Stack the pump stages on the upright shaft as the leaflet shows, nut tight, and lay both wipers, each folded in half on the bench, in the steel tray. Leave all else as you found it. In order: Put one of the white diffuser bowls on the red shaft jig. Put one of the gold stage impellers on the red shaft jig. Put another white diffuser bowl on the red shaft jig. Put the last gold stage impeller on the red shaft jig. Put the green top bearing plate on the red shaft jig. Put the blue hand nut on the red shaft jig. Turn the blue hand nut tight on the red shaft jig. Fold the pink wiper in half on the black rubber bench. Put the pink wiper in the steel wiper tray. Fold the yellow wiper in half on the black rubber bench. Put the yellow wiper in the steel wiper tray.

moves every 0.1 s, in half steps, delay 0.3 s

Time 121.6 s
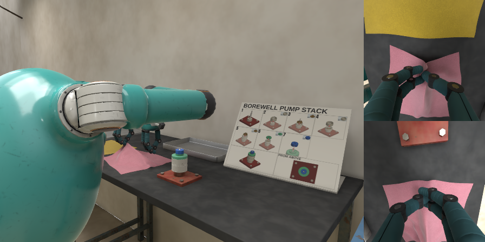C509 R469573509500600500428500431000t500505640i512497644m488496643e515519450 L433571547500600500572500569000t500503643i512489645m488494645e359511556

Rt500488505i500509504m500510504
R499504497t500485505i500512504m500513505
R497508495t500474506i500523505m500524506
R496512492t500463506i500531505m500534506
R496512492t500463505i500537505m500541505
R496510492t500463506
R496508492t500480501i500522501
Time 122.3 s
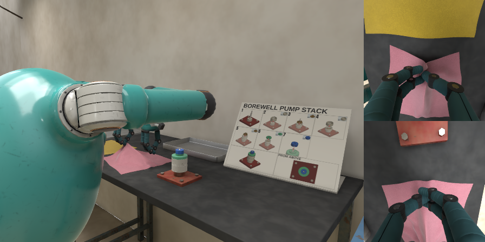C509 R469574508500600500428500431000t500503638i512496642m488496642e515519449 L433571547500600500572500569000t500503643i512489645m488494645e359511556

R497506495i500510500
hold
Rt500499500
Ri500500499m500500499
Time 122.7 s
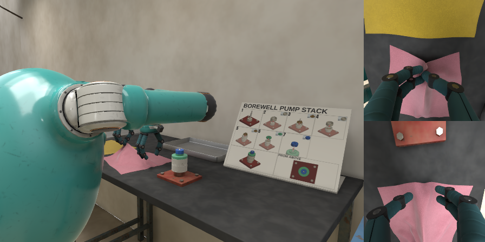C509 R468576506500600500428500431053t500465645i512533648m488535648e516521449 L433571547500600500572500569000t500503643i512489645m488494645e359511556

Rt500501500
R497510503
R491530510t500501501m500499500
R490542511
R493542508i500499500
R497534503
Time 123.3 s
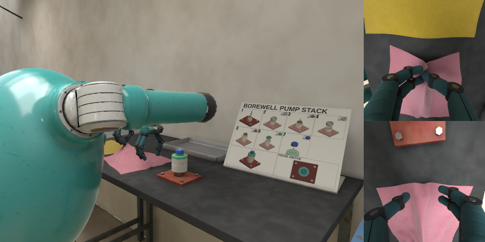C509 R467579507500600500428500431056t500463645i512536647m488536647e515522450 L433571547500600500572500569000t500503643i512489645m488494645e359511556

R500526500
R500514500
R500510500
hold
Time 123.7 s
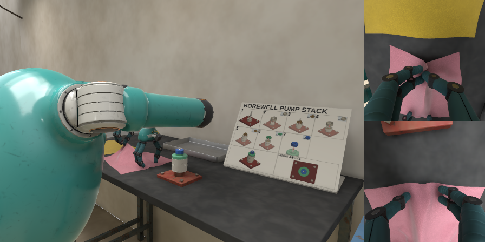C509 R466586508500600500428500431055t500463646i512535647m488535647e513526450 L433572547500600500572500569000t500503643i512489645m488494645e359511556

Rt500501500
hold
R502508501t500509500i500492501m500492501
R502504501500498500500t500512500i500488501m500488501
R502502501t500512500i500488500m500488500
Rt500513499i500500499m500486499
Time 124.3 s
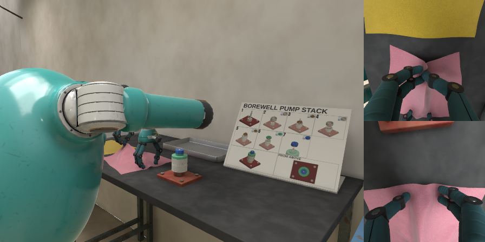C509 R466586508500600500428500431053t500464646i512535646m488534647e513526450 L433572547500600500572500569000t500503643i512489645m488494645e359511556

Rt500513499m500486499
R502504501501502498500t500507498i500492498m500495498
Rt500517493i500479496m500487495
Rt500527485i500468491m500478490
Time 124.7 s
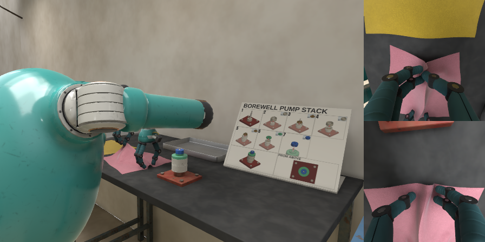C509 R466586508499600499429499430032t500477646i512531647m488522647e513526450 L433572547500600500572500569000t500503643i512489645m488494645e359511556

Rt500527484i500471490m500478490 L500500500
Rt500519490i500480493m500483493
Rt500516491
Rt500516492i500486495
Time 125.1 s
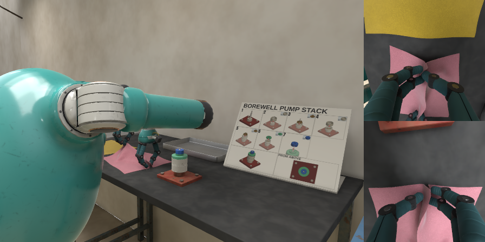C509 R466587508500600500428500431000t500497638i512510642m488508642e513527451 L433571547500600500572500569000t500503643i512489645m488494645e359511556

Rt500515492m500484493
Rt500513494i500488496m500486495
Rt500510495i500490496m500488495
Rt500518490i500484493m500482492
Rt500521487i500481491m500480490
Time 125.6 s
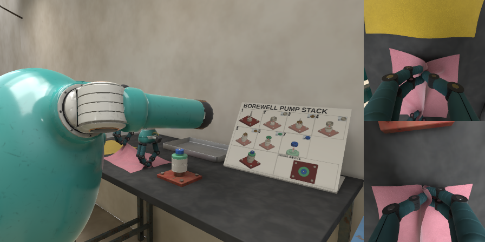C509 R466586508500600500428500431000t500497641i512510644m488507644e513526451 L433571547500600500572500569000t500503643i512489645m488494645e359511556

R500502500500498500500
Rt500521486i500481490m500479489
R500500500500500500500i500480490
R500500500
R502494501500502500500
R501482503
R503466505
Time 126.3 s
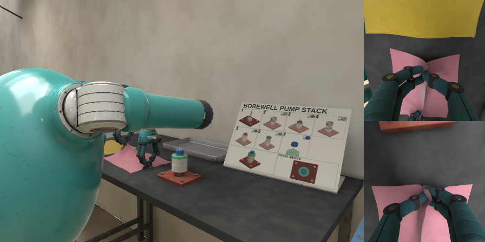C509 R466586508500600500428500430000t500497641i512509644m488507644e513526451 L433571547500600500572500569000t500503643i512489645m488494645e359511556

R504454508
R505452510e499466504
R504454508
R503468505
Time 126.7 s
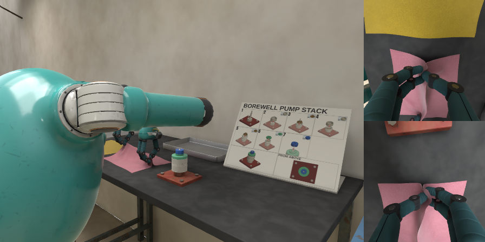C509 R467580509500600500428500431000t500497641i512509644m488507644e513523451 L433571547500600500572500569000t500503643i512489645m488494645e359511556

R501486503
hold
hold
hold
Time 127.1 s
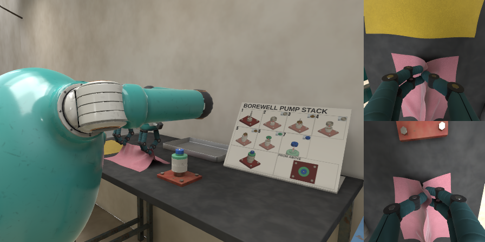C509 R467573510500600500428500431000t500497641i512509644m488507644e513518452 L433572547500600500572500569000t500503643i512489645m488494645e359511556

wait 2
R503470503506500494500 L505470504506500494500
R508438507513500487500 L510438508512500489500
R511410510516500482500 L511412510516500484500
R515408513517500480500 L515406513519500481500
R527422526519500479500 L529422528520500477500
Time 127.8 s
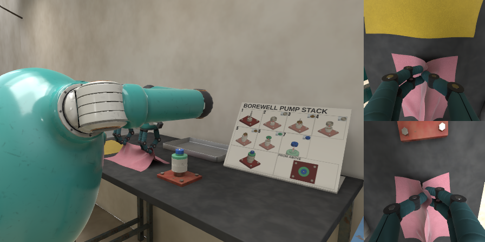C509 R468566511504600504428506431000t500497641i512509644m488507644e513514452 L434565548504600504572494569000t500503643i512490645m488494645e358508556

R537454535522500478500 L537456535520500477500
R522500522516500482500 L524500523516500484500
R498534499509500490500m500479489 L498534499509500490500
R471548474503500497500 L469546473
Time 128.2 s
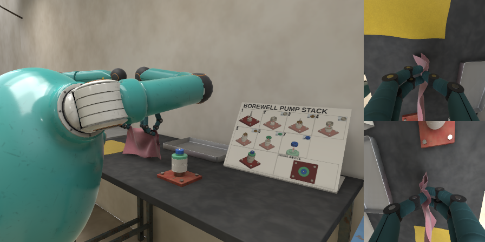C509 R473551516518597517430524433000t500497641i512509644m488507644e513504451 L439550552518597517570476567000t500503643i512490645m488494645e355503554

R453544457499500502500e501516503 L452544455499500502500e459496489
R447546451494500506500 L447544449494500506500
R450550452491500510500 L450548452491500510500
R454554455487500513500 L454554455487500513500
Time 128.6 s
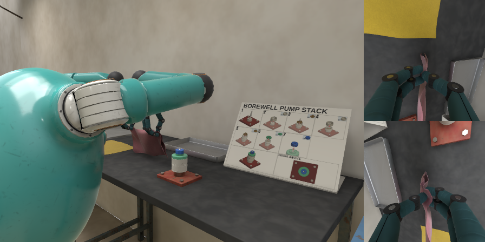C509 R471558514524595523432533434000t500497641i512509644m488507644e513507451 L437556550523595523568468566000t500503643i512490645m488494645e349504553

R458556461487500515500 L457556459485500514500
R461556464487500515500 L460554462485500514500
R463554465484500516500 L463552465487500515500
R469548471485500514500 L469548471487500515500
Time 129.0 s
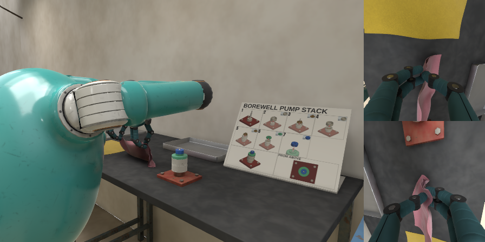C509 R459570503515598515429521432000t500497641i512509644m488507644e512514452 L425569539515598514571480568000t500503643i512490645m488494645e345506552

R476542477487500513500 L476542477487500515500
R481536481489500513500 L480536483487500513500
R483530486490500511500 L484530484491500510500
R492518493 L490516491
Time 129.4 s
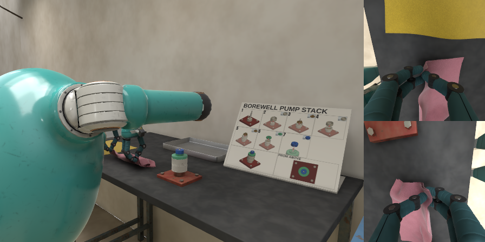C509 R452581496505600504428507431000t500497641i512509644m488507644e512523453 L418579532504600504572494569000t500503643i512490645m488494645e345510553

R497506497
hold
Rt500522486 L500500500499500502500
hold
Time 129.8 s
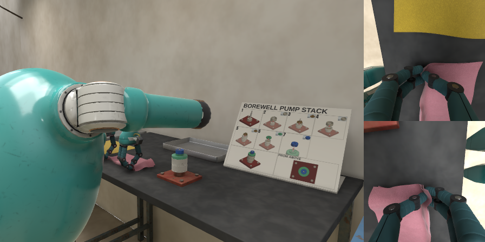C509 R450585494500600500428500431000t500497641i512509644m488506644e512527452 L416583530500600500572500569000t500503643i512489645m488494645e346512553

hold
hold
Rt500521486m500480489 Lt500475483i500520490m500522488
R502496501t500509494i500490495m500490494 L500498500t500487491i500511495m500511494
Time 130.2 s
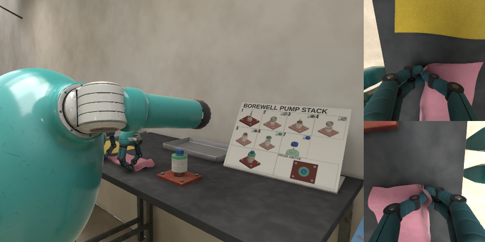C509 R450585494500600500428500431000t500497641i512509644m488507645e512527452 L416583530500600500572500569000t500503643i512489645m488494645e346512553

R500490500t500489502i500507500m500508500 L500492500t500510500i500494500m500491500
R500484500t500475505i500518503m500520502 L500484500t500524503i500484502m500479502
R500476500t500473505i500520503m500522502 L500474500t500527503i500481502m500477502
R500468500t500481503i500514502m500516502 L502468501t500519503i500486502
R500470500t500493500m500507500 L502470501t500507500m500493500
